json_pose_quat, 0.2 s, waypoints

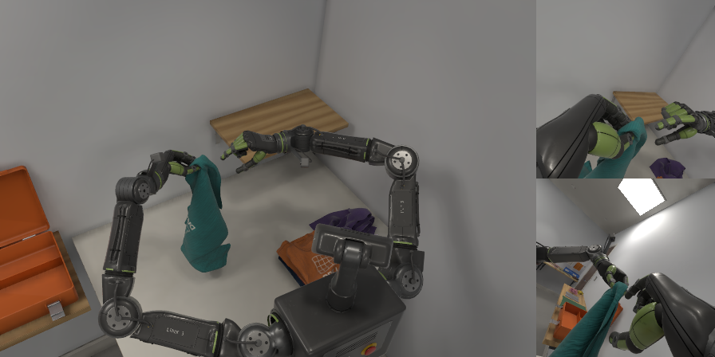R 505 64 468, 12 80 -58, 9 58 81, 40, tips 14 9 124, 15 85 125, 6 43 74, -10 40 66, -21 39 59. L 511 173 491, -8 -88 -47, -99 13 -8, 0, tips 17 -44 122, 21 -59 125, 4 -58 125, -12 -53 122, -27 -55 109. Base. Camera -451 496 1429, 62 -36 -70, -46 -89 5
{"right": {"position": [0.505, 0.064, 0.468], "rotation": [0.034, 0.068, 0.887, 0.455], "gripper": 0.040, "thumb": [0.014, 0.009, 0.124], "index": [0.015, 0.085, 0.125], "middle": [0.006, 0.043, 0.074], "ring": [-0.010, 0.040, 0.066], "little": [-0.021, 0.039, 0.059]}, "left": {"position": [0.511, 0.173, 0.491], "rotation": [0.362, 0.549, -0.658, 0.366], "gripper": 0.000, "thumb": [0.017, -0.044, 0.122], "index": [0.021, -0.059, 0.125], "middle": [0.004, -0.058, 0.125], "ring": [-0.012, -0.053, 0.122], "little": [-0.027, -0.055, 0.109]}, "base": [0.000, 0.000, 0.000]}

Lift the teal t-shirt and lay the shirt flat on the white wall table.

{"right": {"position": [0.502, 0.036, 0.466], "rotation": [0.066, 0.132, 0.881, 0.450], "gripper": 0.043, "thumb": [0.014, 0.007, 0.124], "index": [0.015, 0.087, 0.125]}, "left": {"position": [0.510, 0.174, 0.512], "rotation": [0.362, 0.549, -0.659, 0.366], "thumb": [0.017, -0.056, 0.117], "index": [0.021, -0.048, 0.121], "middle": [0.004, -0.053, 0.123], "little": [-0.027, -0.056, 0.109]}}
